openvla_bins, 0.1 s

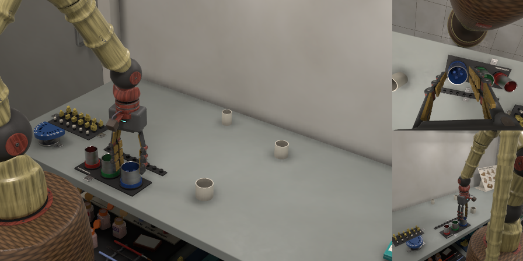R -183 94 1814, -1 87 50, -93 -19 32, 62. Base. Camera 1063, 0 -86 -50

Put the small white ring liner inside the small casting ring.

128 128 128 128 128 128 120 128 128 128
